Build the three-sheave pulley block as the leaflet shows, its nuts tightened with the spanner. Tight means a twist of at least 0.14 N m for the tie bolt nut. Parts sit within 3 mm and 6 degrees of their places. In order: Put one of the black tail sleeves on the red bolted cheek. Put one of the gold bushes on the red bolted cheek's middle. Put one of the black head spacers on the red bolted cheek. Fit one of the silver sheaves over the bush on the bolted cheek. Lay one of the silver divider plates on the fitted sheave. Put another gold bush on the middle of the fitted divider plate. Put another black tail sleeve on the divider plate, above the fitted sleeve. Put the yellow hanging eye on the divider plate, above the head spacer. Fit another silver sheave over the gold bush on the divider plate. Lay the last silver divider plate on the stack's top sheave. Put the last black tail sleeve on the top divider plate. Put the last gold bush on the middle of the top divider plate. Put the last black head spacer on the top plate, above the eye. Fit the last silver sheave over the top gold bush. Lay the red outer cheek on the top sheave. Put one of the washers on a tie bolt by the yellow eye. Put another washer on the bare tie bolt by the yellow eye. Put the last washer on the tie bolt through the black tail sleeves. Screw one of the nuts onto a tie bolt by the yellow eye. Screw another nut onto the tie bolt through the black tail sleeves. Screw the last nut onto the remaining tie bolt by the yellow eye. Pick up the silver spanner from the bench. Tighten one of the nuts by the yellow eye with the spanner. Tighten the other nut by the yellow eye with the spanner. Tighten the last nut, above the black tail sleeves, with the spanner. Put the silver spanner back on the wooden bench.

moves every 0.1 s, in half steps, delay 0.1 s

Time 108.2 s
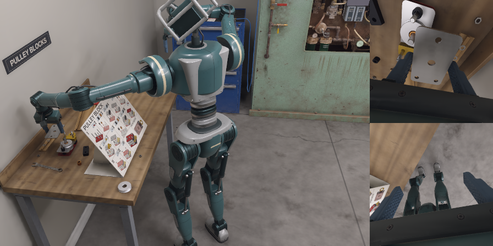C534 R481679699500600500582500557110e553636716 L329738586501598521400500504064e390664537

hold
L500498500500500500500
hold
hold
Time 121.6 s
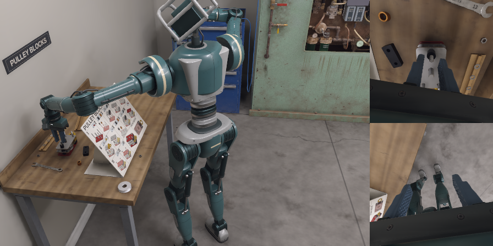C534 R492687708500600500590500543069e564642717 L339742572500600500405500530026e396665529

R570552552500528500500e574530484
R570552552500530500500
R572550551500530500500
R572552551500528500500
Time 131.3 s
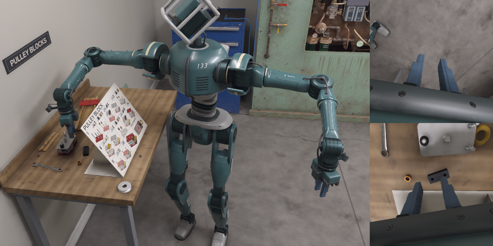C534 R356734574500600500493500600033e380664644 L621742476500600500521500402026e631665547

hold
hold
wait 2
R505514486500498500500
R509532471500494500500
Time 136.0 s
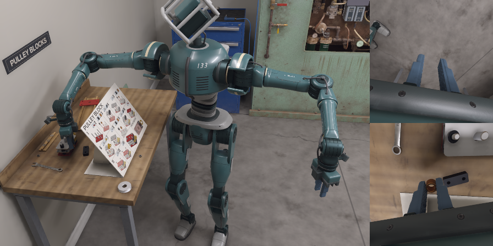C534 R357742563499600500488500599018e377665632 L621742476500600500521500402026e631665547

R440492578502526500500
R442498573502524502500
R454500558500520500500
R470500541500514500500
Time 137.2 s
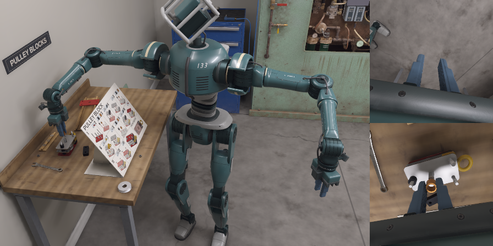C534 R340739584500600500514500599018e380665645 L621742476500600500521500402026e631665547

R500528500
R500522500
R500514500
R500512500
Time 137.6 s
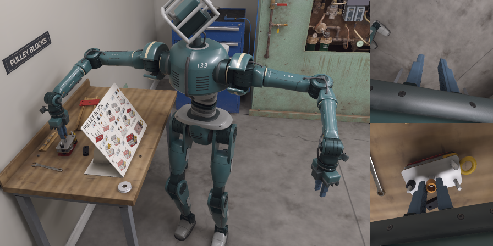C534 R340744585500600500514500599018e380665644 L621742476500600500521500402026e631665547

R500510500
hold
hold
hold
R500510500
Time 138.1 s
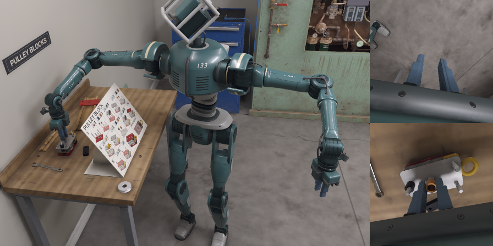C534 R340746585500600500514500599018e379666643 L621742476500600500521500402026e631665547

R500518500
R500522500
R500518500
R500510502
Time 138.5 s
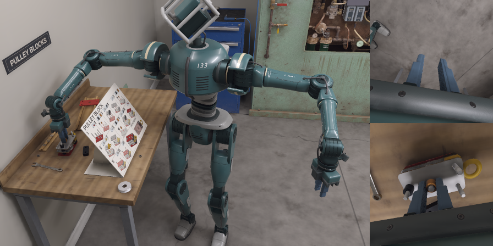C534 R340749584500600500514500599018e379666642 L621742476500600500521500402026e631665547

hold
hold
R500502500500500500510
hold
R500500500
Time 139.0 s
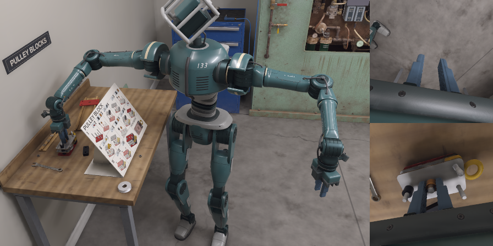C534 R340750585500600500514500599020e379667642 L621742476500600500521500402026e631665547

hold
R500496500
R500478500
R502458498500498500500
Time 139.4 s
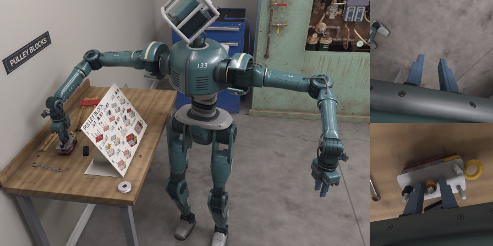C534 R340750585500600500514500599028e379667642 L621742476500600500521500402026e631665547

R517446496500492500500
R535454492500486500540
R558494486500480500540
R574538481500474500540
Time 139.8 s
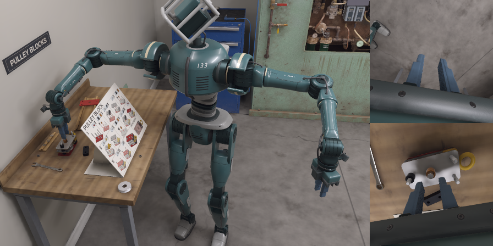C534 R342741584500600500510500599028e380665646 L621742476500600500521500402026e631665547

R580560480500470498540
R576558482500470498540
R560546486500476500540
R543532490500484500538
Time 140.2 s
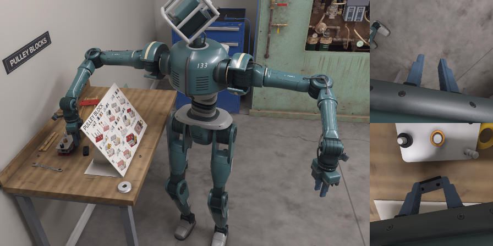C534 R359750580500600500488500599042e380666646 L621742476500600500521500402026e631665547

R523516494
hold
hold
hold
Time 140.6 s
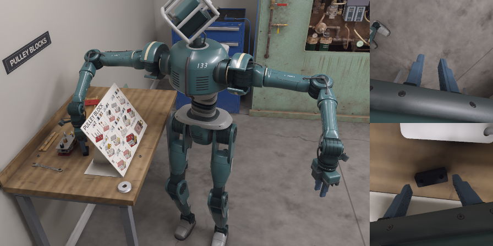C534 R365754578500600500481500598078e380667644 L621742476500600500521500402026e631665547

R498514500
R498526500e495498489
R500532500
R498528500
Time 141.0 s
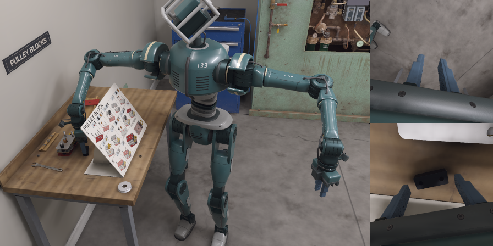C534 R365757578500600500481500598080e379667643 L621742476500600500521500402026e631665547

R500524502
R500516500
R500508500
hold
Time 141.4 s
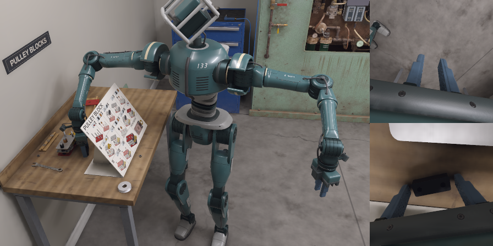C534 R365762578500600500481500598080e379668640 L621741476500600500521500402026e631665547

hold
R500500500500500500475
hold
hold
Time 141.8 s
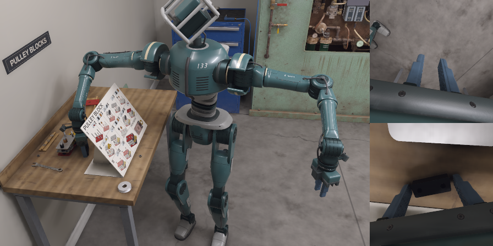C534 R365763578500600500481500598076e379668640 L621742476500600500521500402026e631665547

hold
hold
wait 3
R500476500
R500450500
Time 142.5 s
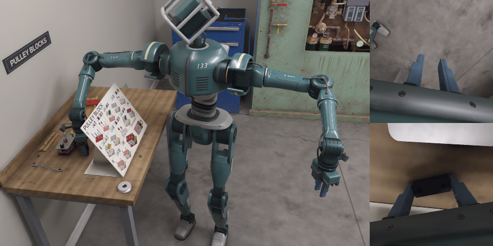C534 R365763578500600500481500598064e379668640 L621742476500600500521500402026e631665547

R496422504500508500500
R491406509500520500500
R482418516500540500500
R475440524500556500500
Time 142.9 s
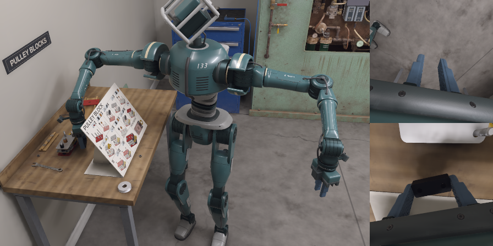C534 R364748579500600500488500599064e380665647 L621742476500600500521500402026e631665547

R471466527500562500500
R471484527500564500500
R471494527500564500500
R471498527500564500500
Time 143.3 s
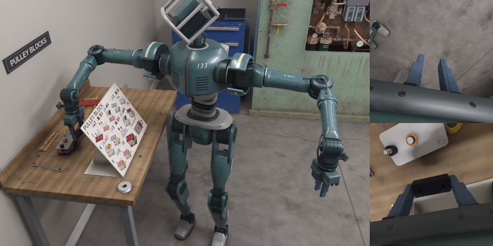C534 R358739585500600500532500595064e382664653 L621741476500600500521500402026e631665547

R471500527500564500500
R473500527500564500500
R473498527500564502500
R471498527500564502500
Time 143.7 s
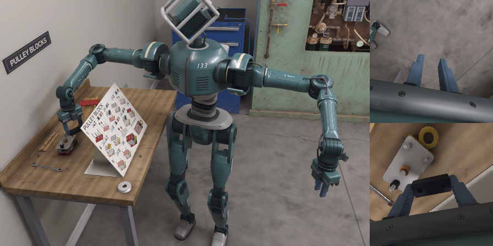C534 R352739591500600500572500570064e384664656 L621741476500600500521500402026e631665547

R471498527500564500500
R471500527500562500500
R471498527500562500500
R475498526500560500500
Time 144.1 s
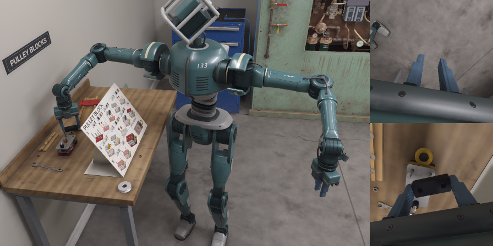C534 R346739597500600500596500529064e385664658 L621741476500600500521500402026e631665547

R482498520500548500500
R486500515500532500500
R491500507500518500500
hold
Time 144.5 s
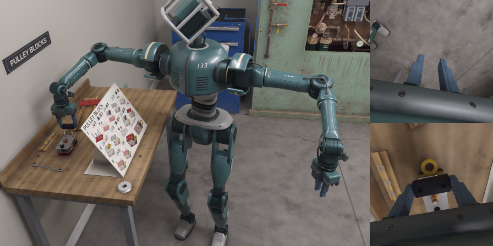C534 R342739601500600500600500494064e385664659 L621741476500600500521500402026e631665547

hold
hold
hold
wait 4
R501498488
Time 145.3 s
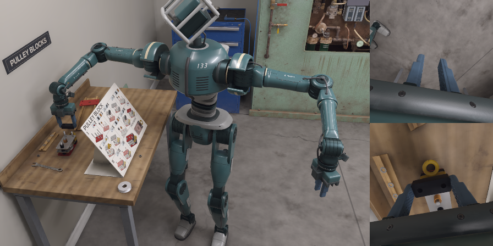C534 R341739601500600500600500491064e385664659 L621741476500600500521500402026e631665547

R500498480
R498498476
R498500480
R497504488
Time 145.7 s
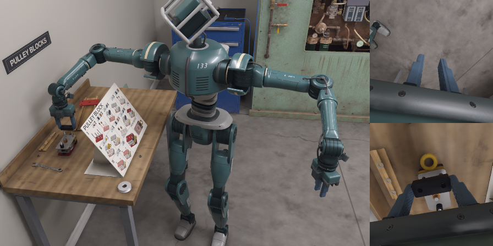C534 R341739598500600500600500491064e384664656 L621742476500600500521500402026e631665547

R498508496
R500510500
R502510500
R502510500
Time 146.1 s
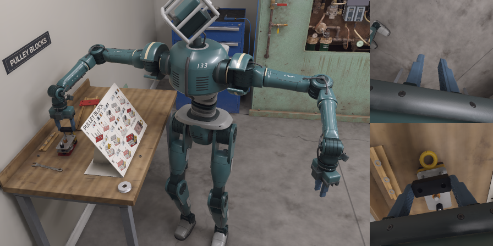C534 R341741596500600500600500491064e383664654 L621741476500600500521500402026e631665547

R500510500
hold
hold
hold
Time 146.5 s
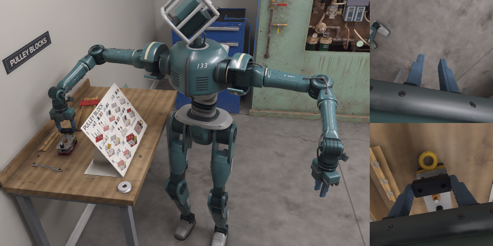C534 R341743596500600500600500491064e383664654 L621741476500600500521500402026e631665547

R500514500
R500530500
R500534500
R500528500
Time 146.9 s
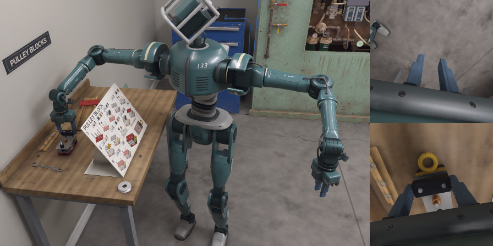C534 R341747596500600500600500491064e382665653 L621742476500600500521500402026e631665547

hold
R500504500
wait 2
R500500500500500500510
R500500500500500500509
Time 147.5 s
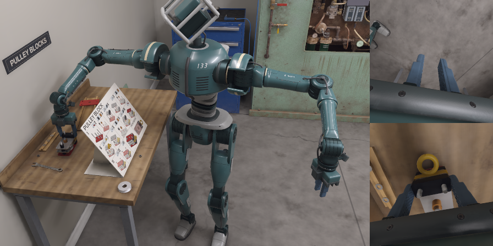C534 R341750596500600500600500491064e382665651 L621742476500600500521500402026e631665547

hold
hold
R502488500
R502464500
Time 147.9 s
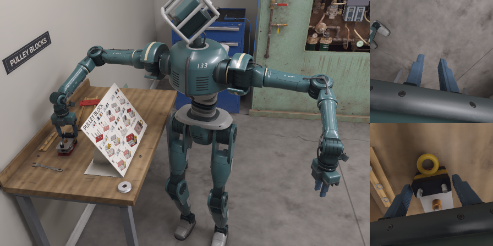C534 R341750596500600500600500491073e382665651 L621742476500600500521500402026e631665547

R503446486500498500500
R510442461500492500500
R517456429500486500500
R523480408500480500500
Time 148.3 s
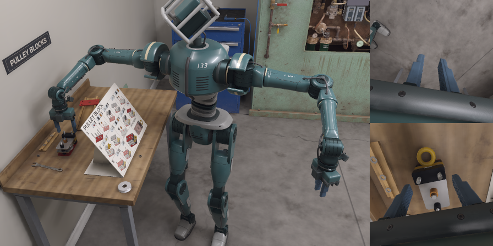C534 R342740593500600500600500494073e382665652 L621741477500600500521500402026e631665547

R527496394500478500500
R527500390500478500500
R527500390500478500500e485502410
R529500392500478500500e491502407
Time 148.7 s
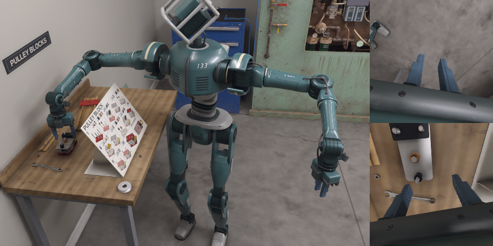C534 R347738571500600500600500509073e378667637 L621742476500600500521500402026e631665547

R527498392500478500500
R529502392500478500500
R527500390500478502500
R529500392500478502500
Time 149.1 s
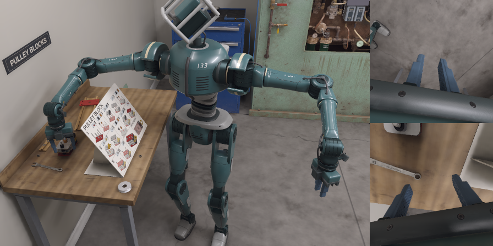C534 R353738548500600501597500525073e378668617 L621741476500600500521500402026e631665547

R535500395500478500500
R546500400498478500500
R563500414498476500500
R582500430500474502500
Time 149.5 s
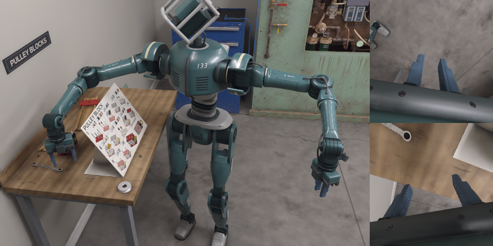C534 R361738525500600501591500541073e383670596 L621742476500600500521500402026e631665547

R596500449500476502500
R604498466498478500500
R609498477498478500500e508492481
R611500479500478500500
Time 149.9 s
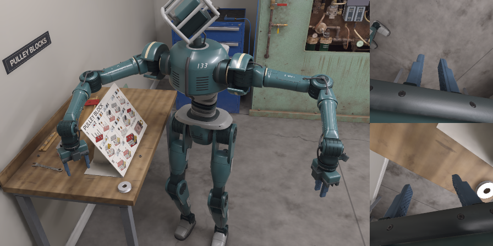C534 R381738514499600500583500556073e387670587 L621742476500600500521500402026e631665547

R610500481500478500500
R610500483500478498500
R609502493500478498500
R608504505500478500500
